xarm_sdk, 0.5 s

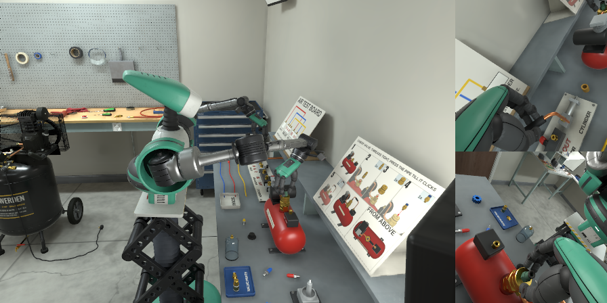R 486 -89 226, 0 -1 -100, -90 -43 0, 24, tips 15 27 125, 24 66 125, 6 66 125, -10 40 66, -21 40 59. L 443 351 302, 1 0 -100, -87 50 -1, 8, tips 15 -35 123, 24 -58 126, 6 -58 125, -10 -43 56, -22 -42 51. Base. Camera 184 -1119 818, 6 93 -37, 100 -6 0
right.set_servo_cartesian([485.8, -89.3, 226.3, 179.8, -0.2, -64.6])
right.set_gripper_position(209)
right.move_thumb(15.0, 27.3, 124.6)
right.move_index(24.1, 65.8, 125.1)
right.move_middle(6.4, 66.0, 124.8)
right.move_ring(-9.8, 40.0, 65.8)
right.move_little(-21.1, 39.5, 59.2)
left.set_servo_cartesian([443.3, 351.0, 302.2, -179.7, 0.4, -120.1])
left.set_gripper_position(72)
left.move_thumb(15.3, -35.0, 123.2)
left.move_index(23.7, -58.1, 125.5)
left.move_middle(5.7, -58.1, 125.2)
left.move_ring(-10.1, -43.1, 55.8)
left.move_little(-22.2, -42.2, 50.6)
base.move(0.0, 0.0, 0.0)

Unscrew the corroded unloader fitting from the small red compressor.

right.set_servo_cartesian([485.2, -90.2, 226.0, 179.5, -0.4, -118.5])
right.set_gripper_position(0)
right.move_thumb(15.1, 35.5, 124.6)
right.move_index(24.2, 56.7, 126.0)
right.move_middle(6.4, 57.8, 125.7)
right.move_ring(-9.9, 40.4, 65.6)
right.move_little(-21.6, 39.6, 58.6)
left.set_servo_cartesian([442.9, 350.9, 302.0, -179.7, 0.4, -120.1])
left.set_gripper_position(0)
left.move_thumb(16.3, -46.0, 119.2)
left.move_index(23.0, -52.1, 123.4)
left.move_middle(5.4, -52.5, 122.9)
left.move_ring(-10.2, -43.2, 55.7)
left.move_little(-21.8, -42.3, 50.7)
base.move(-0.1, 0.0, 0.0)
